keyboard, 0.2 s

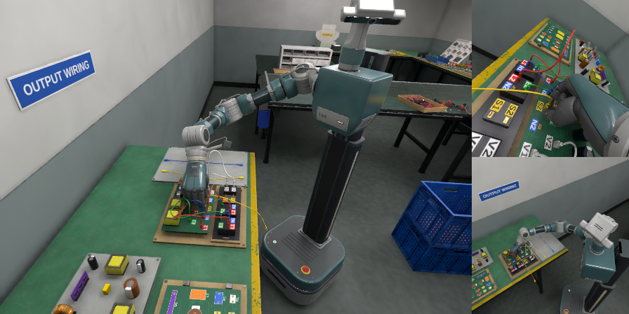R -74 575 607, 17 98 -7, -11 -5 -99, 4, tips 15 33 125, 16 60 125, 6 43 74, -10 40 68, -22 40 58. Base. Camera 1425, 3 54 84, 100 -5 0

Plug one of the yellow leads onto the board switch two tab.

> r7 w2 e2 j2 ring 0 0 1 little 0 -1 1
